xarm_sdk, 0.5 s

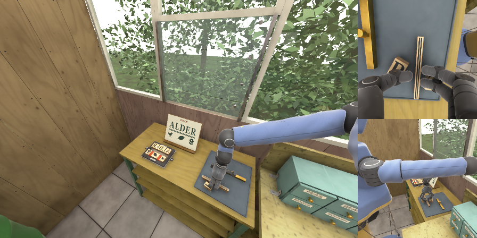R 550 -178 893, 0 0 -100, -91 41 0, 16, tips 0 -21 159, 15 17 160, -15 17 160. Camera 144 4 1653, 81 10 -58, 12 -99 0
arm.set_servo_cartesian([550.3, -178.3, 893.1, 179.9, -0.3, -114.5])
arm.set_gripper_position(87)
arm.move_thumb(0.0, -21.1, 158.5)
arm.move_index(15.2, 17.4, 159.7)
arm.move_middle(-15.2, 16.6, 160.1)

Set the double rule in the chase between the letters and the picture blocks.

arm.set_servo_cartesian([550.3, -177.4, 878.3, 179.9, -0.3, -114.5])
arm.set_gripper_position(67)
arm.move_thumb(0.0, -18.5, 157.7)
arm.move_index(15.2, 16.7, 160.6)
arm.move_middle(-15.2, 15.8, 160.1)
